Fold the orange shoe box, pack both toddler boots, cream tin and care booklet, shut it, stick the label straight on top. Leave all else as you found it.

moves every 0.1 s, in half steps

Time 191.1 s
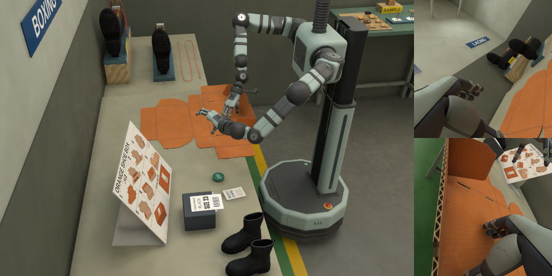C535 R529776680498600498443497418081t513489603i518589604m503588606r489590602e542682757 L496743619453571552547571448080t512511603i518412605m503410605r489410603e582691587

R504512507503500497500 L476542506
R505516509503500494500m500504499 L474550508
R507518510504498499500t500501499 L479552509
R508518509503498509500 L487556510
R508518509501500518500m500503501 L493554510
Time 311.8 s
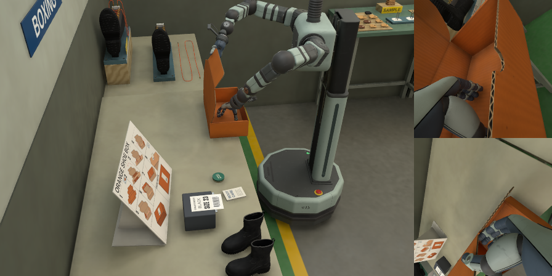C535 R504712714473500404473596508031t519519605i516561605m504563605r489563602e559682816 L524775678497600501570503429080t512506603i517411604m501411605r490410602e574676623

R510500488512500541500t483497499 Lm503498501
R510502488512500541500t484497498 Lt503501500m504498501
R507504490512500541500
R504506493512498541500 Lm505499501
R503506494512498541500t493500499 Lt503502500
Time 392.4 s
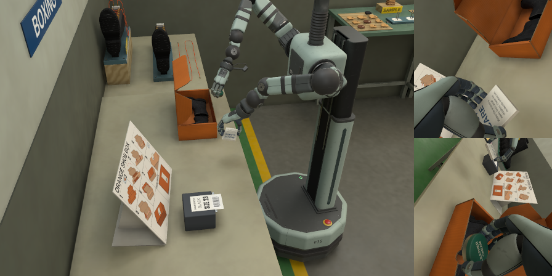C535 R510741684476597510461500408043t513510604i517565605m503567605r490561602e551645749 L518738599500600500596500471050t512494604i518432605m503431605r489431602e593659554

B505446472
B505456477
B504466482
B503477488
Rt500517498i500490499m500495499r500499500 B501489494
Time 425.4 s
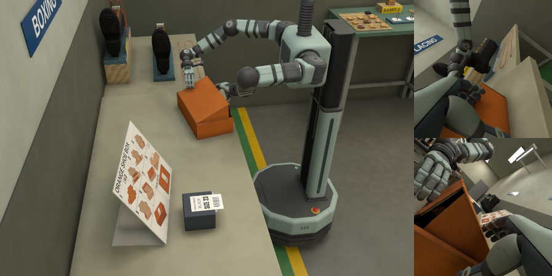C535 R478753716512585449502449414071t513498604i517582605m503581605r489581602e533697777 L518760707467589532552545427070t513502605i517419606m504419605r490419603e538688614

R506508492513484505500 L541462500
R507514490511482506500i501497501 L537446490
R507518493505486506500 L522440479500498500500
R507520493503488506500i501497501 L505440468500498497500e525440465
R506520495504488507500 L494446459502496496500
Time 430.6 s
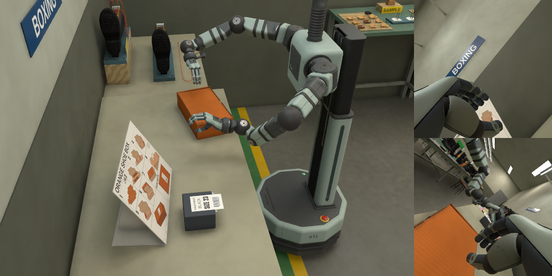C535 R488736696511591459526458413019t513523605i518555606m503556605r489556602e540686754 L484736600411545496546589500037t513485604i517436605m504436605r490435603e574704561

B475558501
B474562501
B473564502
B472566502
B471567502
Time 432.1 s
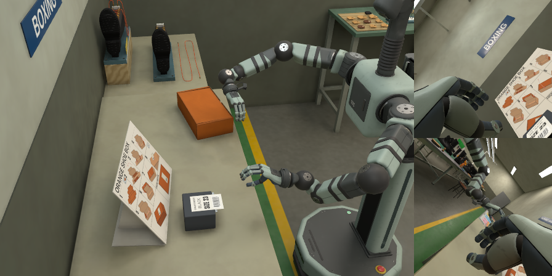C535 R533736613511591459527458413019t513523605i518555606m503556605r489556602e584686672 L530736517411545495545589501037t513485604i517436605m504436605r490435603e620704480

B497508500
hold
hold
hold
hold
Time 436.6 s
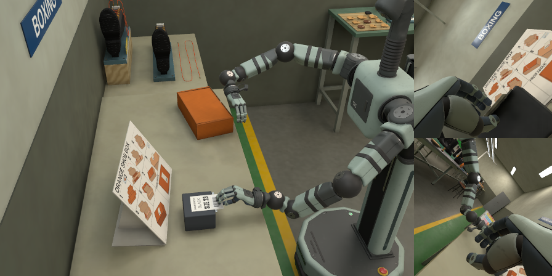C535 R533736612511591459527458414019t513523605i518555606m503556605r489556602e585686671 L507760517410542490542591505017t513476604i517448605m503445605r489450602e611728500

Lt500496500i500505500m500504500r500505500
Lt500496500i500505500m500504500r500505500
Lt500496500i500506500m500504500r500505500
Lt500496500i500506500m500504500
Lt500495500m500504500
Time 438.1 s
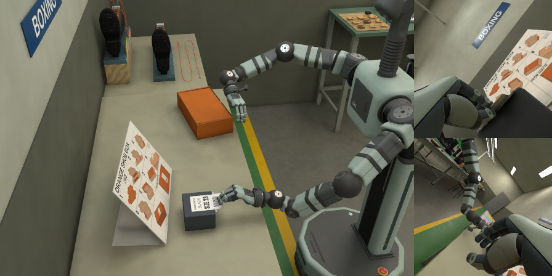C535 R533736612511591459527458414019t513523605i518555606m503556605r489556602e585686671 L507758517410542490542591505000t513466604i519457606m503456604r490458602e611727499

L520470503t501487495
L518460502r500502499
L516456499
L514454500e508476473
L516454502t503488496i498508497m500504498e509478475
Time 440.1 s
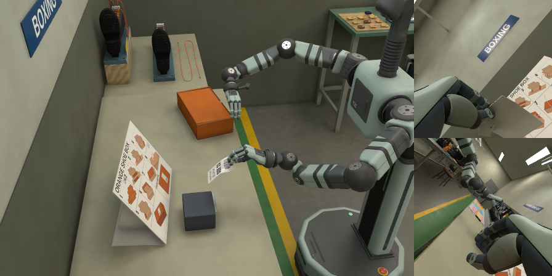C535 R527736618502589455508455411019t513523605i518555606m503556605r489556602e588684676 L517724533411544494544590505000t512466604i516458605m504456605r490460601e613708487

R472496535497536500500 L501494571504506499500
R474496533497534500500 L502494545503504500500
R474498533497534500500
R474498533497536500500
R472496532496534501500
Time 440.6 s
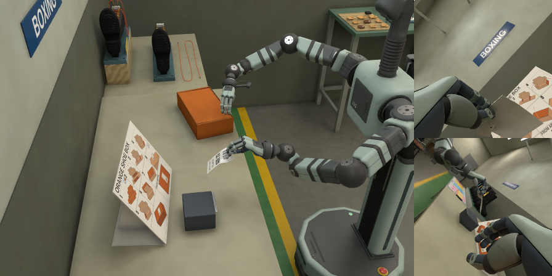C535 R519736627488588454479453414019t513523605i518555606m503556605r489556602e593681683 L516723543411545498545589505000t512466604i516458605m504456605r490460601e609709492

R472496535496534501500
R475498532497532500500
R485498519497522500500
hold
hold
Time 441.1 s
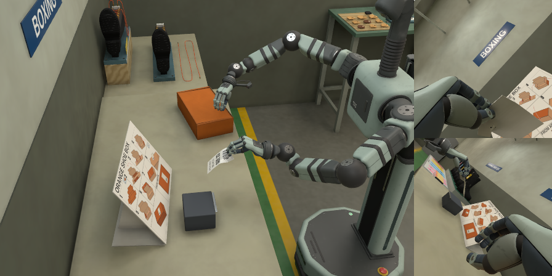C535 R513735634478587456461450422019t513523605i518555606m503556605r489556602e595680686 L516723543411545498545589505000t512466604i516458605m504456605r490460601e609709492

hold
hold
hold
R504498496 L504500499
hold
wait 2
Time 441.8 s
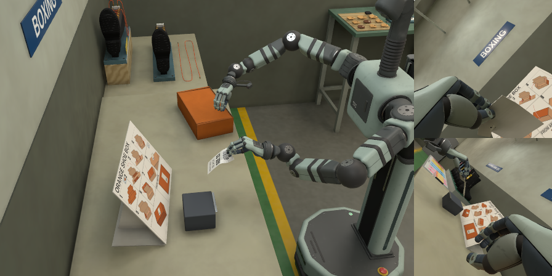C535 R513735633478587456462450422019t513523605i518555606m503556605r489556602e595680686 L516723542411545498545589505000t512466604i516458605m504456605r490460601e609709492

Lt505487495i500508497m500504497 B500498501
B499494502
B498488505
R503498503 B497481507
R504498504500500500500 B497475510
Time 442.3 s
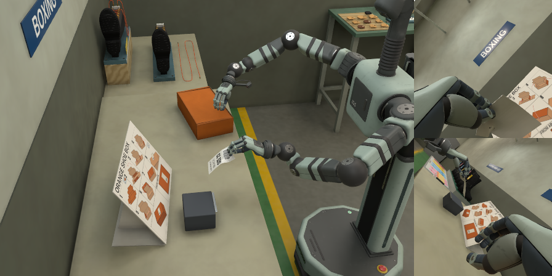C535 R513735635478587456463451421019t513523605i518555606m503556605r489556602e594679690 L517724544411545497545589506000t513466604i517458605m503456604r490460601e610709495

B496468512
B495463515
B494457517
B493452519
B493447521
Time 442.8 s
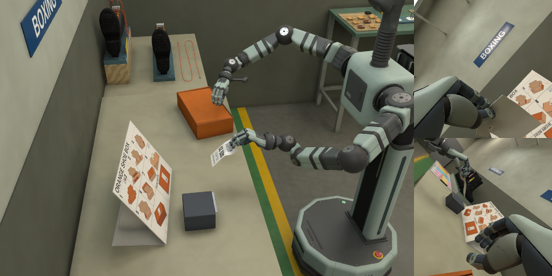C535 R511735646481587455467451419019t513523605i518555606m503556605r489556602e589679706 L520723556411545492545589508000t513466604i517458605m503456604r490460601e616709512

B493443523
R501498501 B492439525
B492435526
B491432527
B491430527
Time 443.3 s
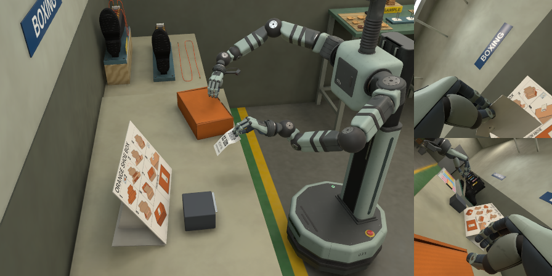C535 R507735662485587453474451417019t513523605i518555606m503556605r489556602e579679730 L524723573412545485544589512000t513466604i517458605m503456604r490460601e623709539

B491429528
Lm500503499 B491428529
B491427530
B491427529
B491427529
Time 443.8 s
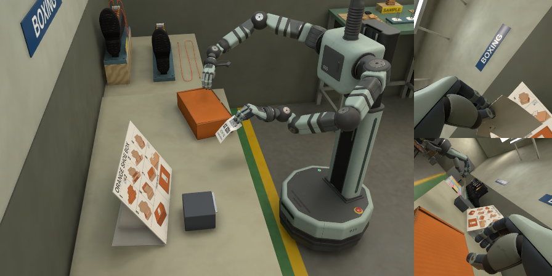C535 R499735684490587452483451415019t513523605i518555606m503556605r489556602e565679757 L526723597414545475542589517000t513466604i517458605m503456604r490460601e628709572

B491429528
B491431527
B492434526
B492437525
B492440524
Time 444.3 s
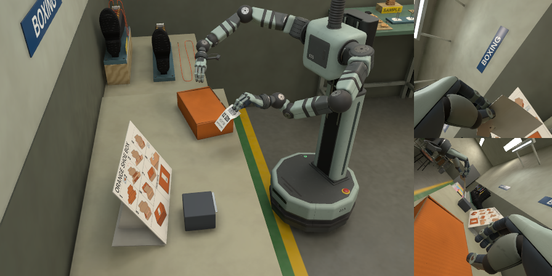C535 R491735701495587451491450414019t513523605i518555606m503556605r489556602e548679781 L526723617417545467541589520000t513466604i517458605m503456604r490460601e630709603

B493444522
B494449521
B494454518
B494460516
B495465514
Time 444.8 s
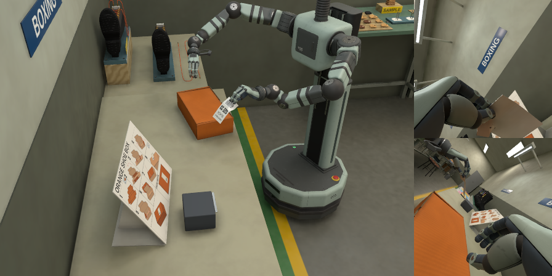C535 R483735715499587451498450413019t513523605i518555606m503556605r489556602e535679797 L524723634420545461539589524000t513466604i517458605m503456604r490460601e629709626

L504498499500500500500 B496471512
B497477509
B497484506
B498491504
hold
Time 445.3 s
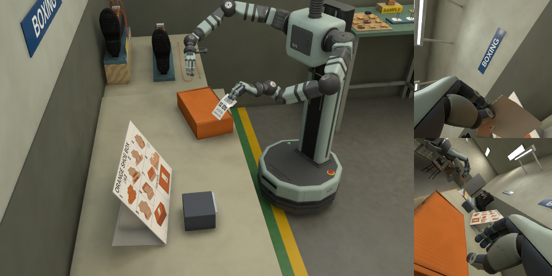C535 R479735720500587450501450413019t513523605i518555606m503556605r489556602e529679804 L523723640421545458538589525000t513466604i517458605m503456604r490460601e629709636

hold
hold
hold
hold
hold
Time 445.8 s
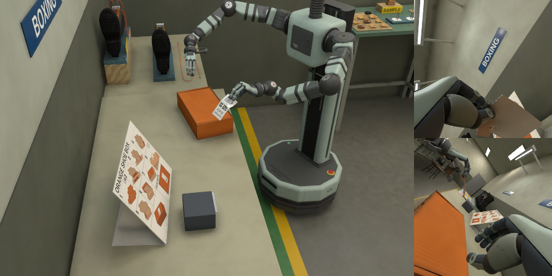C535 R480735719500587451501451413019t513523605i518555606m503556605r489556602e529679804 L523723639421545458538589525000t513466604i517458605m503456604r490460601e629709636

hold
hold
R503502492 L484498532503502500500
R500504483500502500500 L464498564503504500500
R499506479 L452496581503504500500
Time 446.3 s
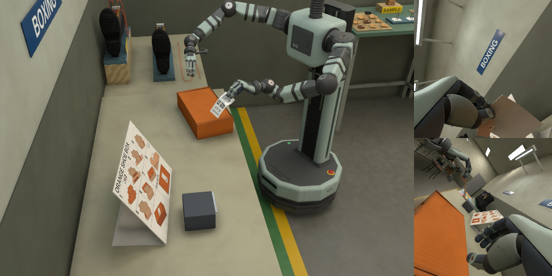C535 R480736718500587451500451413019t513523605i518555606m503556605r489556602e529680802 L520723646421546460538589525000t513466604i517458605m503456604r490460601e624709638

R499506479500502500500 L452498581504504499500e441514542
R499506479500504500500 L455496581504504499500e444516545
R502506479 L457498579504504499500e445514549
R502506479 L457498579504504499500e448512552
R501504477499502501500 L457500579504504499500e450512555
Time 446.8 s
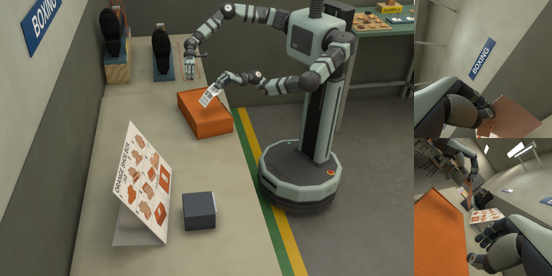C535 R479738712499587451498451413019t513523605i518555606m503556605r489556602e528682798 L507723667420548464541587527000t513466604i517458605m503456604r490460601e609712650

R501506477 L455500581504504499500e453512558
R501506477500502500500 L458504575506504500500e457514560
R501506480500504500500 L470532556503504500500e470526553
R501504480 L483554535
R503502486 L495544515500502500500
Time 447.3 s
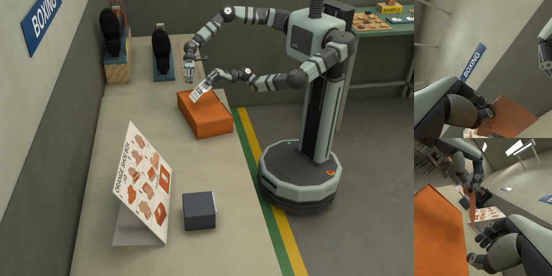C535 R478740707498587450496450414019t513523605i518555606m503556605r489556602e528684794 L497730683419550468542586529000t513466604i517458605m503456604r490460601e600717664

L501516504
hold
hold
hold
hold
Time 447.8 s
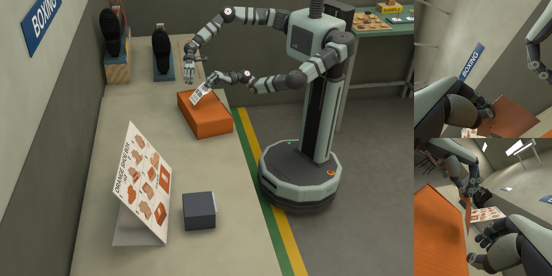C535 R478740706498587450496450414019t513523605i518555606m503556605r489556602e528684793 L497732684419550469542586528000t513466604i517458605m503456604r490460601e600718665

L503498497
R503498500
hold
hold
hold
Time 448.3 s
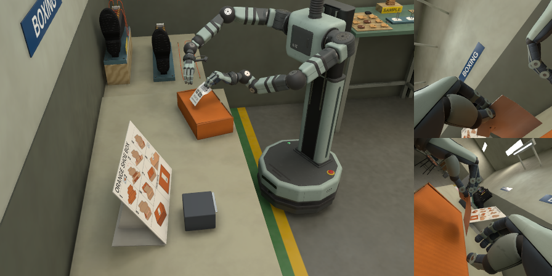C535 R478740706498587450496450414019t513523605i518555606m503556605r489556602e528685793 L497732684419550469542586528000t513466604i517458605m503456604r490460601e600718665

L503510497500504500500
L502524496500508500500
L503532494497508500500
L504530496497506500500
L511526500500504500500
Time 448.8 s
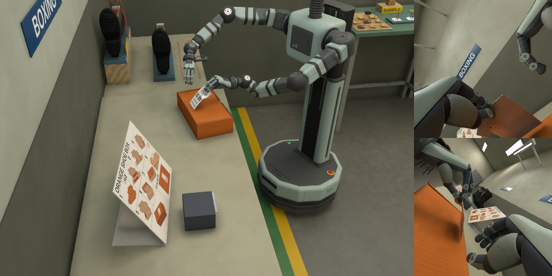C535 R478740706498587450496450414019t513523605i518555606m503556605r489556602e528685793 L496738683418550472544586525000t513466604i517458605m503456604r490460601e601720664

R504498496 L518522505
R512500469 L520522506
R520502440 L520522506
R523502423 L518524505
R523502423 L517524503e507522510
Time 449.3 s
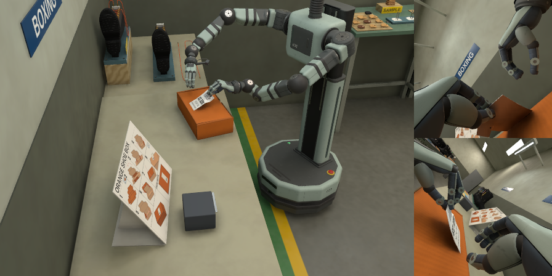C535 R480741698498587450496450413019t513523605i518555606m503556605r489556602e528685786 L500743685418550473544586525000t513466604i517458605m503456604r490460601e602723665

R525504424 L514524503
R525506427 L513526505
R523518431 L511526506
R519534441 L511526503
R514538462
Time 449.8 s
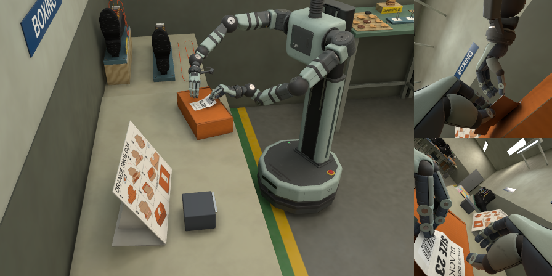C535 R485744679498587450496450413019t513523605i518555606m503556605r489556602e529691772 L503750686418550473544586525000t513466604i517458605m503456604r490460601e604728668

R509534483 L503506500
R504528496 L503500500
R503524500
R503522500
R506522500 Lt503488495i500507497r500503499
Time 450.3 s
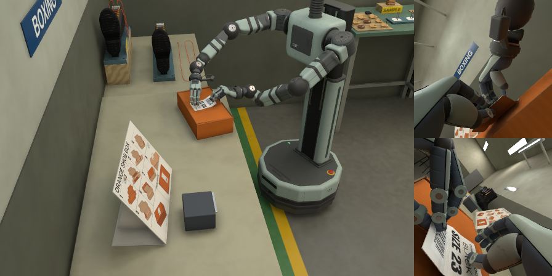C535 R486753675498586449496449414017t513525604i518555606m503556605r489556602e531698768 L503752686418550473544586525000t513466604i517458605m503456604r490459602e604728668

hold
R506516500t499495501
Rt499493502
Rt499491502
Rt499490502
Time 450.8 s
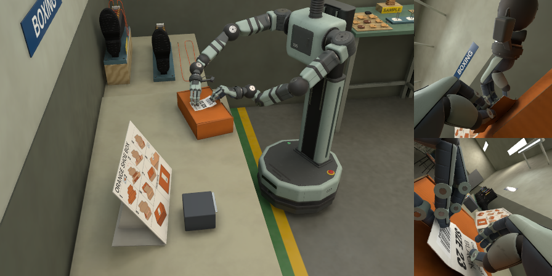C535 R486754675498586449496449414013t513529603i518555606m503556605r489556602e531700768 L503752686418550473544586525000t513467604i517459605m503457604r489460602e604728668

Rt499488502 Lt503486495i500505498m500501500r501502499
R506516500t498487503
R506516500t498486503
Rt498486503
Rt498484503
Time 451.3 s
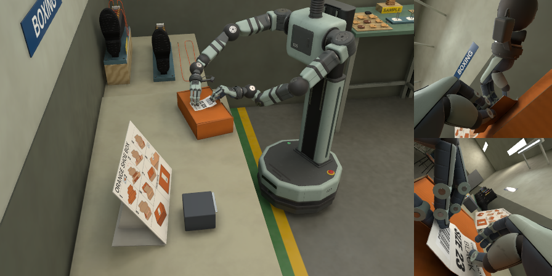C535 R486753675498586449496449414015t513528603i518555606m503556605r489556602e531700768 L503752686418550473544586525000t513467604i518459605m503457604r490460602e604728668

hold
Rt498483502 Lt502490497i500504499
Rt498482502 L500498500t501497499i500501500m500501500r500501500
Rt498481502 L500496500t500501500i500499500m500499500r500499500
Rt498481502 L500494500
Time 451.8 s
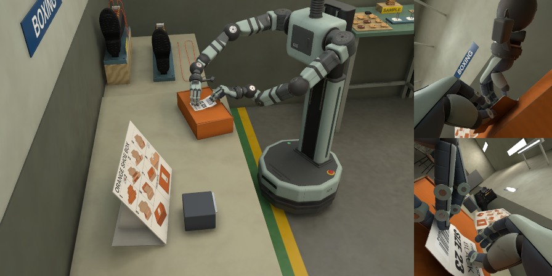C535 R486753675497586449497449414016t513527604i518555606m503556605r489556602e531700768 L503752686418550473544586525000t513468605i518458605m503457604r490460602e604728668

Rt498481502 L500494500t500501500i500499500m500498500r500498500
Rt498480502 Li500498501m500498500r500498500
L500496500t501502499i500495501m500496500r500496500
Rt498479502 L500494500t501506499i500488500m500493500r500491500
Rt498478502 L499494501t501511499i500484500m500490501r500488500
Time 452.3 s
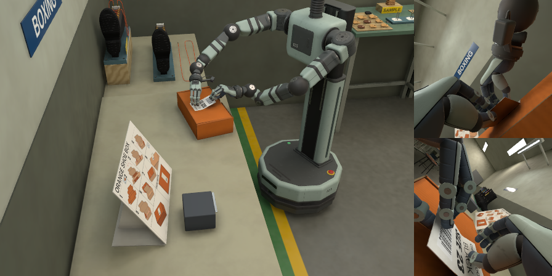C535 R486753675498586449497449414017t513526604i518555606m503556605r489556602e531700768 L503751686418550473544586525005t512472604i518456606m503452604r490455602e603727668

L500494503t501514499i500488499m500488501r500486500
Rt498478501 Lt501513499i500490500m500492501r500491500
L503496503t501510499r500494501
Rt497478501
Lt502503500
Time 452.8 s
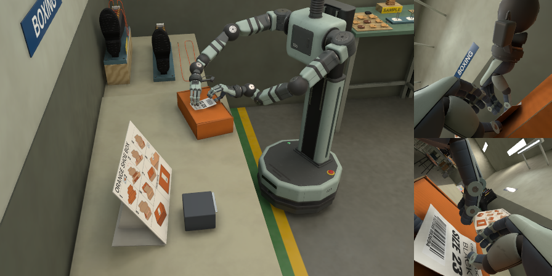C535 R486753674498586449497449414018t513525604i518555606m503556605r489556602e531699768 L502750686418550473544586525032t512487603i518442606m503441605r490441602e603727668

Rt497478501
Lt500495501
Lt499492501
L497500500
hold
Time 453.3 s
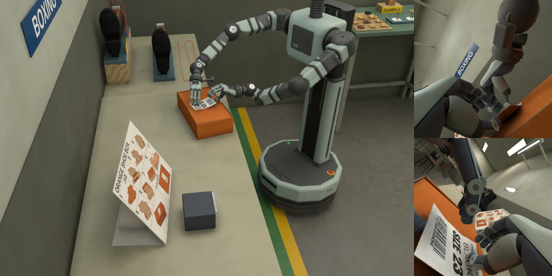C535 R486753674497586449497449414018t512524604i518555606m503556605r489556602e531700767 L503750686418550473544586525028t513482604i518441606m503441605r490441603e603727668

Rt498478502 L499502501
hold
hold
Rt499478501
L506500500500502500500
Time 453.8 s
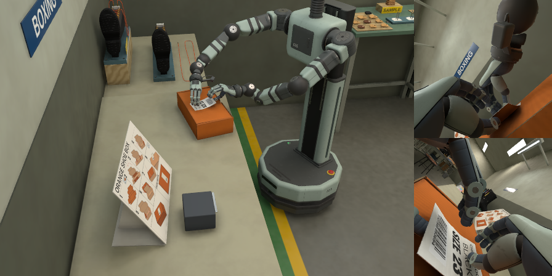C535 R486753674497586449497449414018t512525604i518555606m503556605r489556602e531700767 L502750686418550473544586525026t513480604i518441606m503441605r490441603e603727668

L513500502500506500500
L520498503500510500500
L524498505500510500500
L524498502500512500500
L523498498500514500500
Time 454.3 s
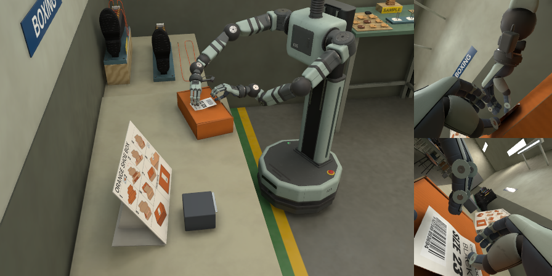C535 R486753674497586449497449414018t513524604i518555606m503556605r489556602e531700767 L507750687416550480546586522026t513480604i518441606m503441605r490441603e606726662

L523496487500518500500
L525492471500524500500
L525490460500528500500e546468432
L525490454500530500500e551466435
L521492464500524500500
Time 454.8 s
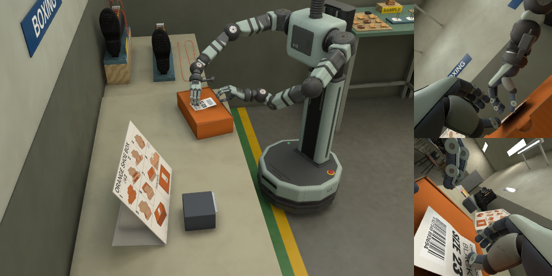C535 R486753674497586449497449414018t513524604i518555606m503556605r489556602e531700768 L513748680413549498549587511026t513480604i518441606m503441605r490441603e615719648

hold
L501500499501504499500
hold
hold
hold
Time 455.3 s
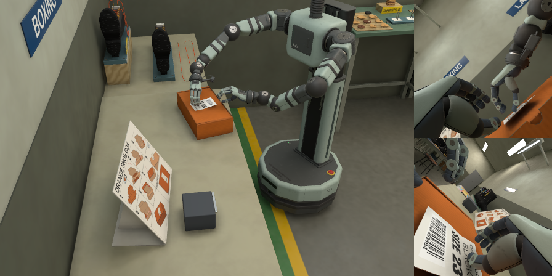C535 R486753674497586449497449414019t513524604i518555606m503556605r489556602e531700768 L514747678413550503550586509026t513480604i518441606m503441605r490441603e617716645

L498496489495512494500
L494494476492524486500
L493492466491530481500
L494494467489530480500
Rt499479502 L492494469489530480500
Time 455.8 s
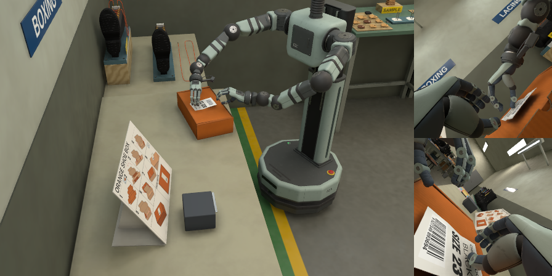C535 R486753674497586449497449414019t513524604i518555606m503556605r489556602e531700768 L513746673421559515559580493026t513480604i518441606m503441605r490441603e620706640

L491492470491530481500
Rt500479502 L491494470492530480500
L491496470492528480500
L491504473491528481500
L494514476491526484500
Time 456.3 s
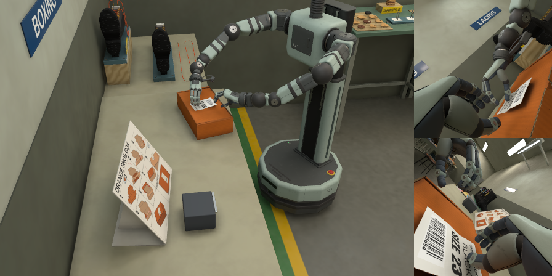C535 R486753674497586449497449414019t513524605i518555606m503556605r489556602e531700768 L512746666438573528567568470026t513480604i518441606m503441605r490441603e618697640

Rt499479501 L496526484495516491500
L499536496499506496500
L500538503
Rt499479500 L500530503
L500520500
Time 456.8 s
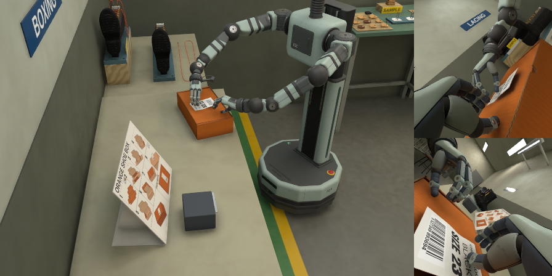C535 R486753674497586449497449414019t513524605i518555606m503556605r489556602e531700768 L511753664443576531567565463024t513479604i518441606m503441605r490441603e615701642

hold
Lt499506502
Lt498508502
R500520508t501480502 L498510504t498509502
R491516520 L498516504t498511502
R484510529 L498522504t498512502
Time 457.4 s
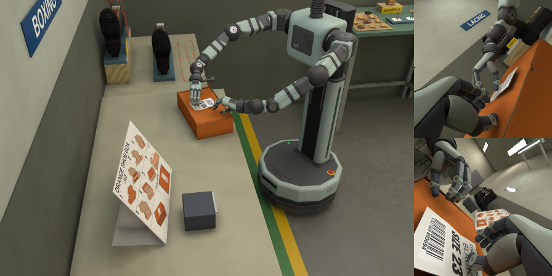C535 R486753675498586449497449414019t514524603i518555606m503556605r489556602e531700768 L511754663443576531567565463020t514474603i518441606m503441605r490441603e615702642

R495508535 Lt498513502
R513508534t498482502 Lt497515502
R530510529t497485501 Lt497517503
R540512522 Lt497519503
R546514520t501488501 Lt497520502
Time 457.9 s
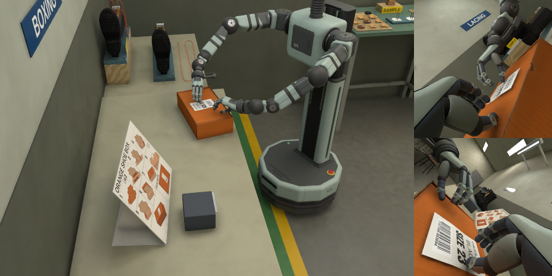C535 R490752681497586449497449414024t509518605i518555606m503556605r489556602e529692775 L511753663443576531567565463020t514474604i518441606m503441605r490441603e615702643

R546514520t503490501 Lt497521502
R545512518t504492501e496480528 Lt497521501
R545512515t505494501 Lt497522501
R542512504t506494501 Lt497523501
R537512493t506496501 Lt497523501
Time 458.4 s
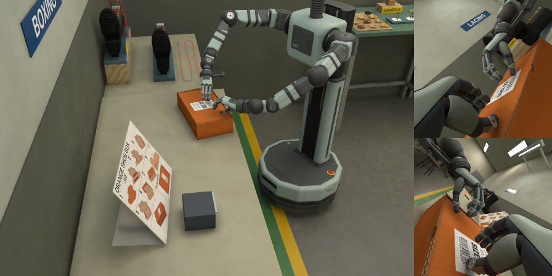C535 R500752685497586449497449414025t510518605i518555606m503556605r489556602e528686781 L511753663443576531566565463022t513476603i518441606m503441605r490441603e615702643

R529510475t506497501 Lt497524501
R521510464t506498500 Lt497524501
R508512459t505500500 Lt497524501
R498516458500500497500t507507500 Lt498524501
R483520461t508514500 Lt499524501
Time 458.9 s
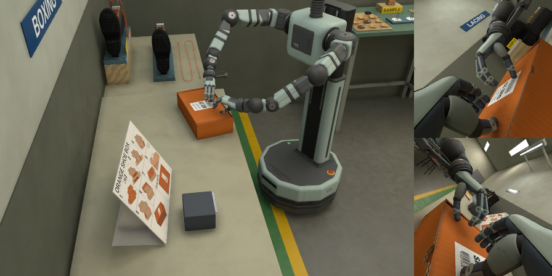C535 R503751679497587451496451413034t512509606i518555606m503556605r489556602e529685776 L511753664443576531566565463025t510479604i518441606m503441605r490441603e614703643

R468520467t505515499 Lt500524501
R460510480t501509499 L503528500500500497500t500525501
R458506487t498505499
R455502487t496502499 Lt497527500
R455502487t496500500 Lt497527500
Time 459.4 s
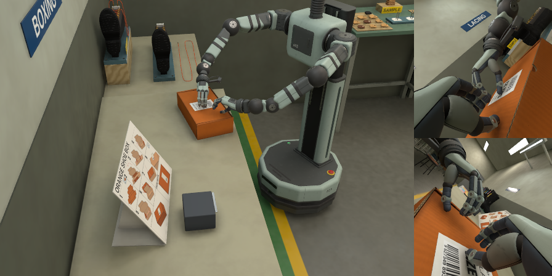C535 R494753672498587450496450414016t517527604i518555606m503556605r489556602e530695768 L511753663442576531566565463023t513477604i518441606m503441605r490441603e615702643

R458502485t496498500 Lt497527500
R461502488501500501500t497497501 Lt497528500
R475502494t497496501
Rt497495501 Lt497528499
Rt497494501
